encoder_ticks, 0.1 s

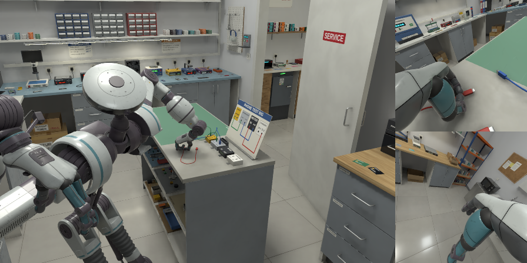R joints 7 83 77 116 97 -113 21, 387 -557 1402, 0 0 -100, 100 0 0, 119, tips 21 -14 152, 30 130 154, 6 130 155. L joints 81 125 -102 115 -97 86 16, 19 773 900, -10 27 -96, 94 34 0, 0, tips 24 -46 133, 28 -65 135, 9 -54 91. Torso joints 473. Base. Camera 879 -946 1825, -37 85 -38, 92 40 0
2133,2987,2921,3373,3148,768,2287,119,21,-14,152,30,130,154,6,130,155,2967,3474,890,3355,944,3032,2234,0,24,-46,133,28,-65,135,9,-54,91,473,0,0,2048

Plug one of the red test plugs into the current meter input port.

2133,2986,2921,3373,3148,767,2286,119,21,-14,152,30,130,154,6,130,155,2961,3487,910,3363,952,3043,2227,0,25,-51,131,29,-61,134,9,-54,87,473,0,0,2048
